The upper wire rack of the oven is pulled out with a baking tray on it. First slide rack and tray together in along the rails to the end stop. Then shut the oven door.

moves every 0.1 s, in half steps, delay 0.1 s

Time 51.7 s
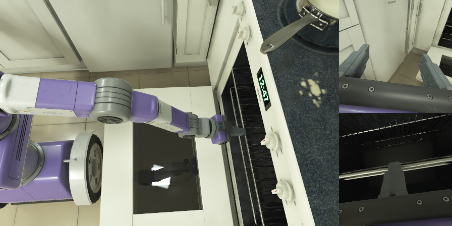C566 R572710328590544506493500600000e468630319 L331652399581517556553519417094e251575361

R517500503
R512500503
R510500502
R507500501
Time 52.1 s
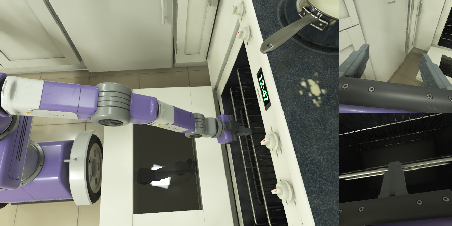C566 R576710328590544506493500600000e467635320 L331652399581517556553519417094e251575361

R505500502
R504500500
hold
R503500501
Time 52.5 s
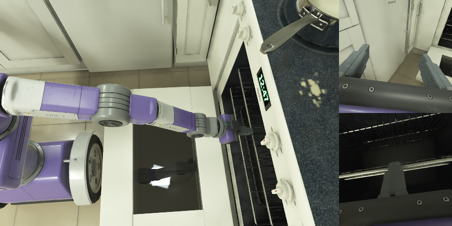C566 R577709328590544506493500600000e466637320 L331652399581517556553519417094e251575361

R503500501
R504500500
hold
R505500502
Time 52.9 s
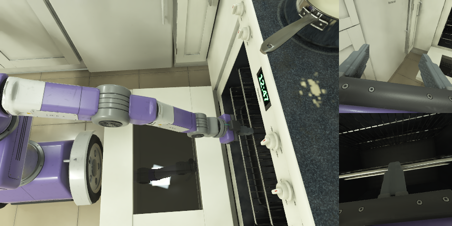C566 R578709328590544506493500600000e466638320 L331652399581517556553519417094e251575361

hold
R507500501
hold
R510500502
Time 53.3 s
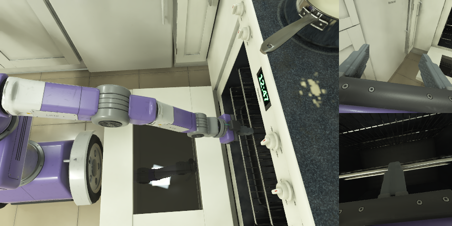C566 R578709328590544506493500600000e466638320 L331652399581517556553519417094e251575361

hold
R512500501
hold
hold
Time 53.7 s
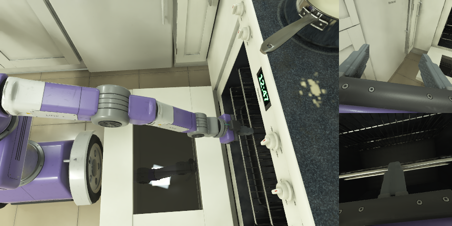C566 R578709328589544506493500600000e466638320 L331652399581517556553519417094e251575361

hold
R490498503500500500500
R466496503
R434496501500500504500
R415494499498500505500
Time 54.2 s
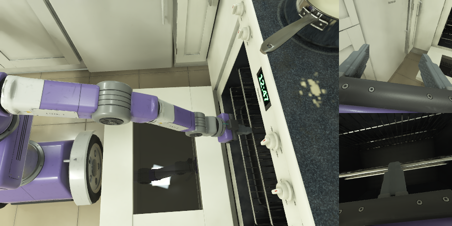C566 R574709329589544506493500600000e467632320 L332652399581517556553519417094e251575361

R404498504498500505500e505416493
R397504512501500506500
R395510518501500506500
R396518524498500505500
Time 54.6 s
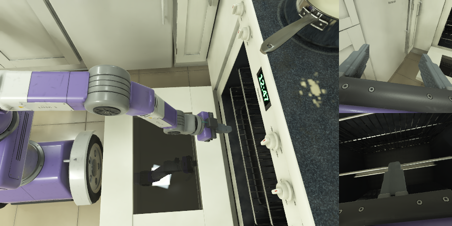C566 R555709330588548506493500600000e469614319 L331652399581517556553519417094e251575361

R398526528498500505500
R399530529500500504500
R400532531500500504500e499506516
R400532531500500504500e500516513
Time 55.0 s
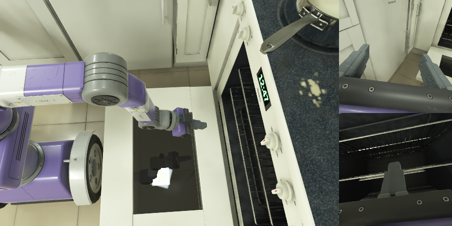C566 R533713336586551506493500600000e469610323 L331652399581517556553519417094e251575361

R400532531500500504500
R400530533500500504500
R400532533500500504500
R400532533500500504500
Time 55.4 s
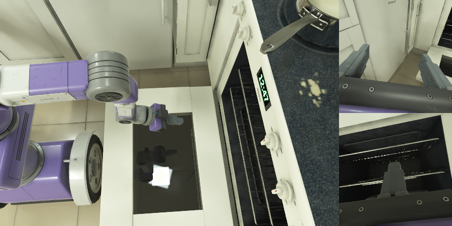C566 R511720343584554506493500600000e468615328 L331652399581517556553519417094e251575361

R401530530498500505500e493544528
R401530530500500504500e493546526
R400530531500500504500e487554533
R400532533500500504500e483558537
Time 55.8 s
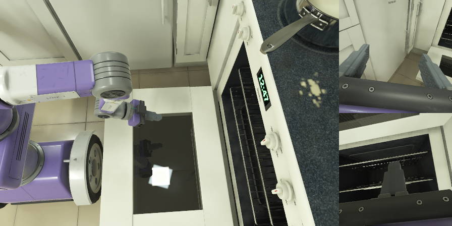C566 R490727350582557506493500600000e467624334 L331652399581517556553519417094e251575361

R402532532500500504500e478562537
R401530530500500504500e474564537
R400530533500500504500e469566537
R400530533500500504500e463568538
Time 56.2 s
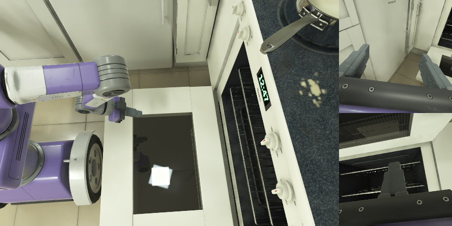C566 R468733357580560506493500600000e463637342 L331652399581517556553519417094e251575361

R402530532500500504500e458566536
R402530532498500505500e451566537
R400532533e447564537
R400532531500500504500
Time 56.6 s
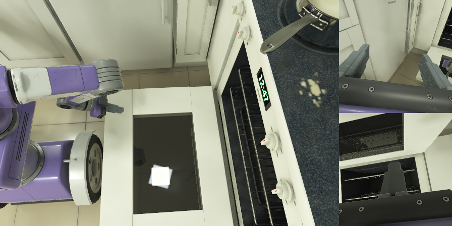C566 R447740364578563505493500600000e454651350 L331652399581517556553519417094e251575361

R401532530500500504500e432548553
R406536530500500504500e422530573
R414544529499500507500e415518577
R425554523500500509500e415512568
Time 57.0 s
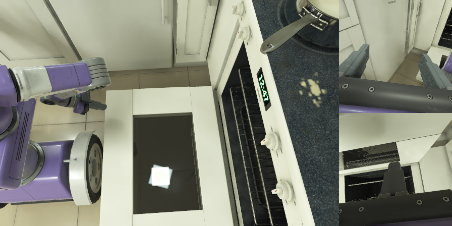C566 R426747371576565505493500600000e439662362 L331652399581517556553519417094e251575361

R442562517501500511500e423510553
R460568513499500512500e439516530
R478570509499500512500
R490570503499500512500
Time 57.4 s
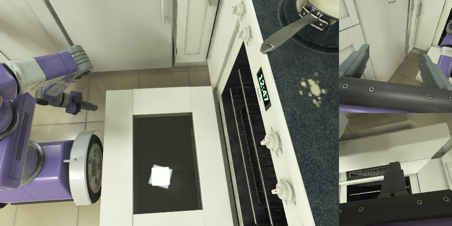C566 R413760375571570505493500600000e423665373 L331652399581517556553519417094e251575361

R496570502499500512500
R501568502499500512500
R502560499498500510500
R502548499500500509500
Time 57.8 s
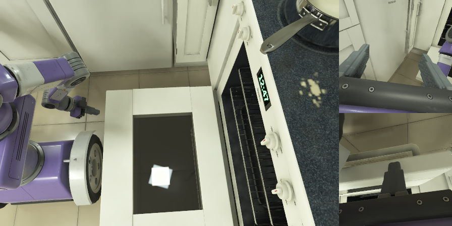C566 R412775376566575504493501600000e418671370 L331652399581517556553519417094e251575361

R500528500
hold
hold
R510514502499500503500
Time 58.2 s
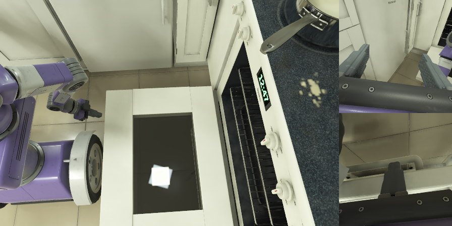C566 R412782376563578504493500600000e416674368 L331652399581517556553519417094e251575361

R521526506501500506500
R527530505501500506500
R527526505
R524518504
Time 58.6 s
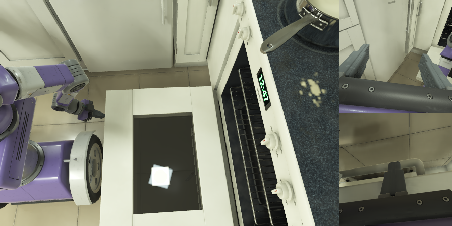C566 R416786376561579504493500600000e417675366 L331652399581517556553519417094e251575361

R521506503
R516486501501500497500e517492498
R510466502500500496500e521484506
R510450502500500491500e522476514
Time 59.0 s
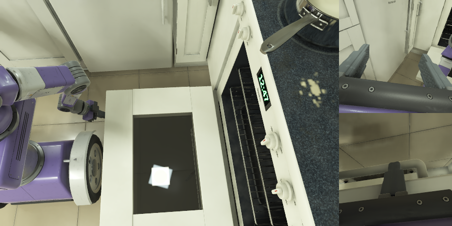C566 R420788377560580504493500600000e419675365 L331652399581517556553519417094e251575361

R512438503501500488500
R518428505502500486500
R524418504503500483500
R531406505501500479500
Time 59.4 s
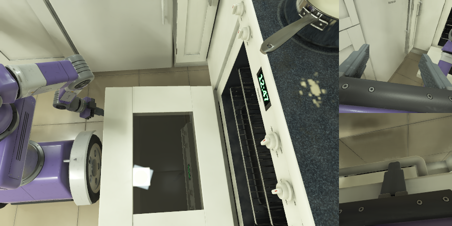C566 R420777377564577505493500600000e423669368 L332652399581517556553519417094e251575361

R536396505500502478500
R543392506502502477500e534446519
R547394506503500479500e537444516
R553396508502500481500e540436514
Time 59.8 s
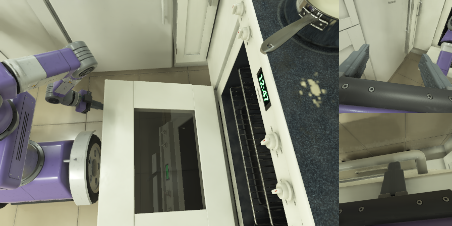C566 R424757377572569505493501600000e429659373 L332652399581517556553519417094e251575361

R557396508501500484500e543428510
R562398508e546420504
R563402507502500490500e549412500
R566404508e549412492
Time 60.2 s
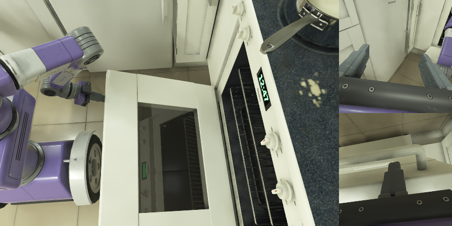C566 R431737377577564506492501600000e437645375 L331652399581517556553519417094e251575361

R571404508
R573406509501502493500
R575408508
R577412507501500493500e535400467 Le500502500
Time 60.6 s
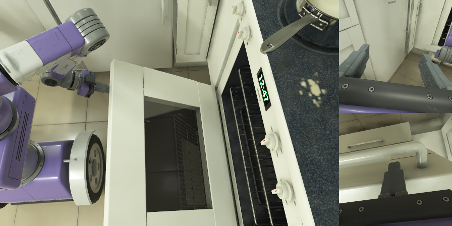C566 R442718378578563506493500600000e446626373 L331652399581517556553519417094e251575361

R580414508e531402458
R581418507501500493500
R584418508
R588420508501502493500
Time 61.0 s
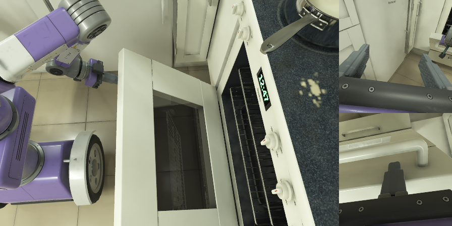C566 R455701379579562506492500600000e452605366 L331652399581517556553519417094e251575361

R590424507
R590428507e500416445
R593430508501500493500e495426444
R597432508e491432449
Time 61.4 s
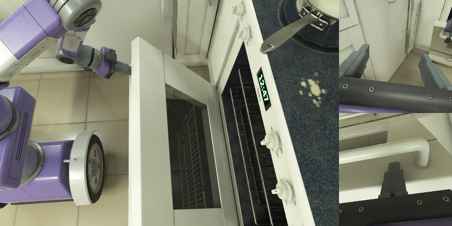C566 R470687380579561506493500600000e453585355 L331652399581517556553519417094e251575361

R597436508e486438453
R599440507e487450460
R599442507501502493500e488462466
R602446508
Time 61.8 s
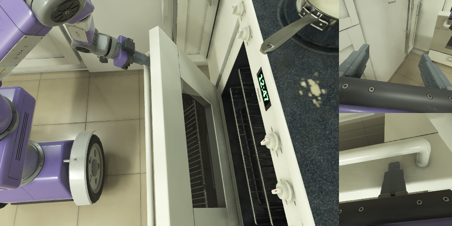C566 R488674382580560506492500600000e450572346 L331652399581517556553519417094e251575361

R599450507
R599454507
R599456507501500493500
R595462507
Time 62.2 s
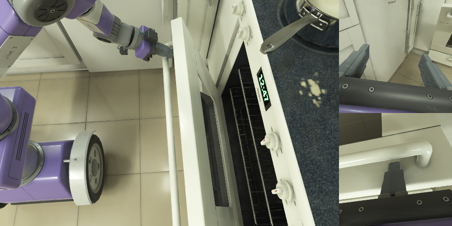C566 R508665383581559506493500600000e449568341 L331652399581517556553519417094e251575361

R588468506
R579472506e513514494
R572476505500500496500
R563482505
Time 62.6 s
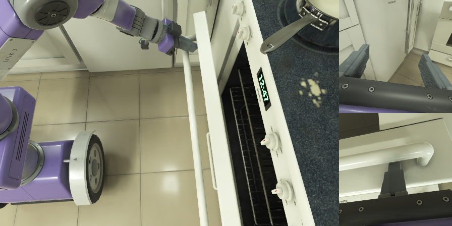C566 R525659384582557506493500600000e450569340 L331652399581517556553519417094e251575361

R555486504
R549488505501500497500
R545490505
R539494503
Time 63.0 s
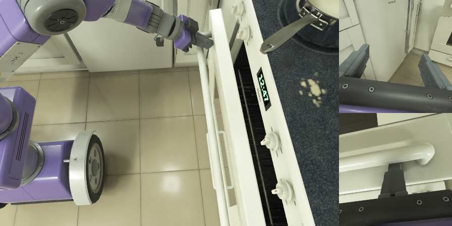C566 R537656385583556506493500600000e453573340 L331652399581517556553519417094e251575361

R533496504
R528498502
R524498504
R521502503
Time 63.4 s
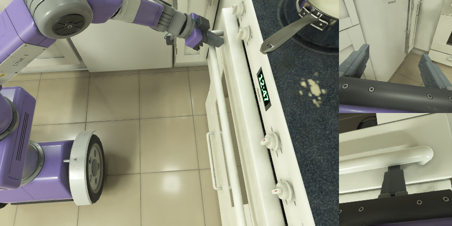C566 R545655386583555506493500600000e454576341 L331652399581517556553519417094e251575361

R517504503500500500500
R512506503
R511508504
R511508504
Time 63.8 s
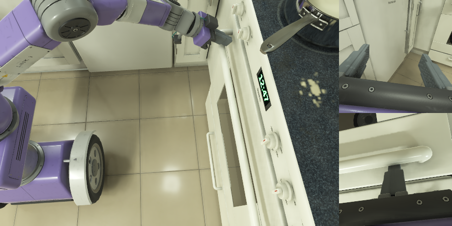C566 R551654386584554506493500600000e456579342 L331652399581517556553519417094e251575361

R514508502
R512506501500500500500
hold
hold
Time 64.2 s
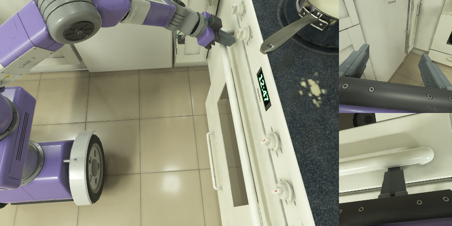C566 R554655386583555506493500600000e457581343 L332652399581517556553519417094e251575361

hold
R481488498
R465474497500500500540e486462485
R452462497500498500540
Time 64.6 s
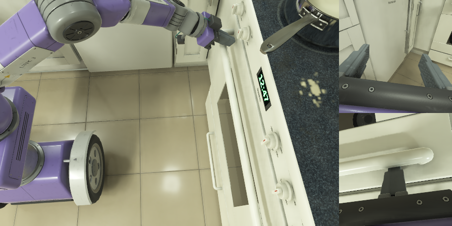C566 R552654386584555506493500600000e456580342 L332652399581517556553519417094e251575361

R446458495500500500540
R437456495500500500540
R430454494500500500540
R428454493499500503540
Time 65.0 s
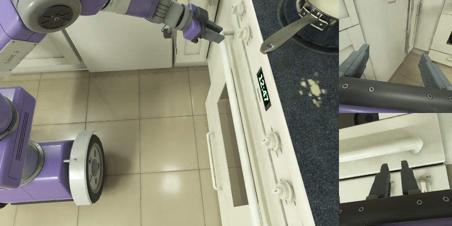C566 R541645386584554506493500600031e450568339 L332652399581517556553519417094e251575361

R430456494499502503540
R445464496500502500535
R462476499
R479490499
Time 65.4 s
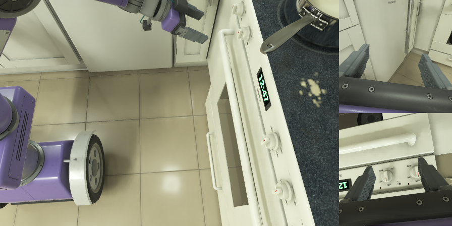C566 R526636384584554506493500600088e441557335 L331652399581517556553519417094e251575361

hold
hold
hold
hold
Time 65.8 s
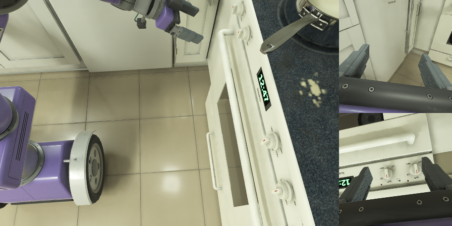C566 R524634384584555506493500600094e439555335 L331652399581517556553519417094e251575361

hold
hold
hold
hold
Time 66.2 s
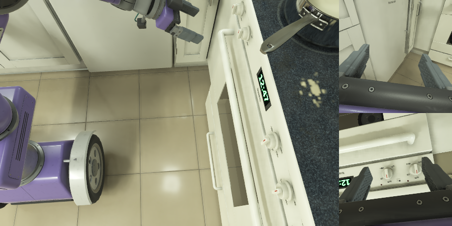C566 R524634384584555506493500600094e439555335 L331652399581517556553519417094e251575361

hold
hold
hold
hold
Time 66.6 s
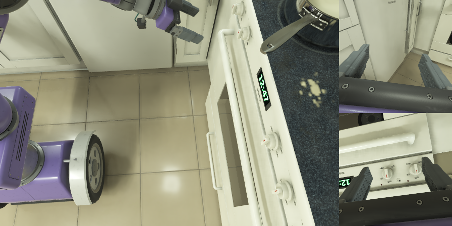C566 R524634384584555506493500600094e439555335 L331652399581517556553519417094e251575361

done
